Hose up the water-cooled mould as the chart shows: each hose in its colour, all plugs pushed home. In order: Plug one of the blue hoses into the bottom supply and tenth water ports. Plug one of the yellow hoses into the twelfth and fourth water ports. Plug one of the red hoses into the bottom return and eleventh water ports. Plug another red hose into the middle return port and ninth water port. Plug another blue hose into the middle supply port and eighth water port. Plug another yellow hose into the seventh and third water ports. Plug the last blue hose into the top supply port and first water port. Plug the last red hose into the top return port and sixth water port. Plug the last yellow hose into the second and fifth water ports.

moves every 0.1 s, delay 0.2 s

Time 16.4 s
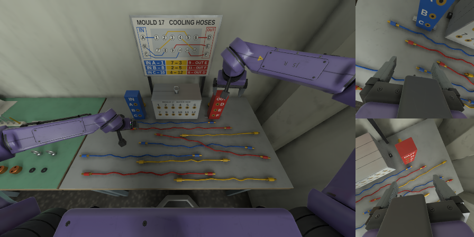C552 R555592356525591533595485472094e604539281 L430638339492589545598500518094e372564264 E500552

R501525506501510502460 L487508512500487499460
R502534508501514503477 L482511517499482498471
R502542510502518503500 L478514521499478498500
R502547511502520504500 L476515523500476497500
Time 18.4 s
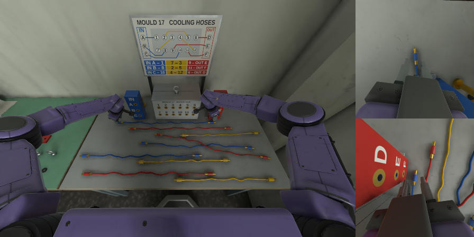C552 R558655371535592517533504406031e588572303 L399659369465591520527489596029e389572288 E500552

R500508501 L496502504
L498501502500498500500
hold
R500500500
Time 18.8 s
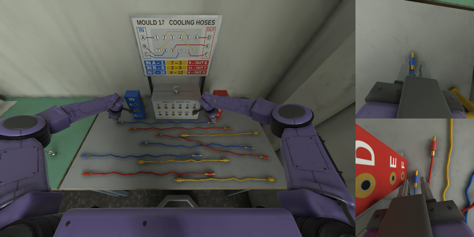C552 R558661373536592516525507403031e585576304 L395661372463591517516488598029e392575291 E500552

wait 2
R500508501500499500500e500499500 L501508500e500508500
R500517501 L502517500501501500500
R500525501500498500500e496519501 L502526500
R500528502e496522500 L501528500
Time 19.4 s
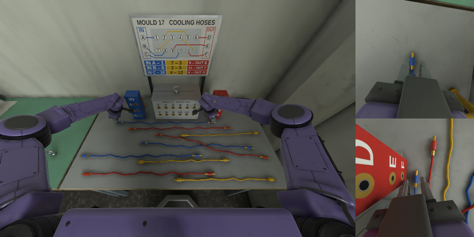C552 R558662373536592516525507403031e585576304 L395661372463591517515488598029e392575291 E500552

R500525500 L501524501
R501519500 L501519500
R500511500
R500505500
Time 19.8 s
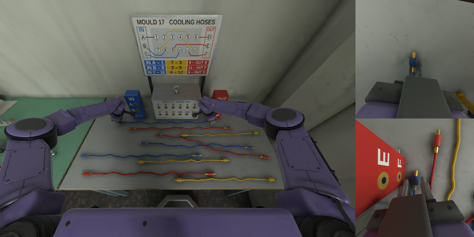C552 R558669373536592516526507404031e583581304 L396669372463591518516488598029e393579292 E500552

hold
hold
R500502500500500501469 L500503500500500500471
hold
